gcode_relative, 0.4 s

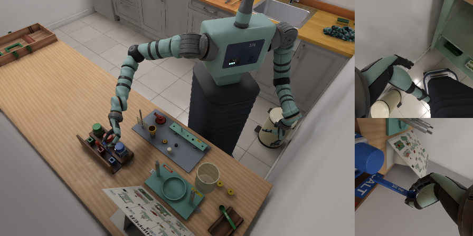R 237 -700 1064, 48 -79 -38, 88 45 15, 17, tips 13 24 104, 18 54 105, 4 53 105. L 307 153 879, -47 -43 -77, -70 -35 63, 81, tips 13 10 103, 18 -89 104, 3 -90 105. Base. Camera 813 -553 1896, -60 19 -78, 28 96 2

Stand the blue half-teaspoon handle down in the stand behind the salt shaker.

T1 G91 G1 X-0.7 Y0.0 Z-22.0 A-3.0 B-1.7 C4.5 S1.8
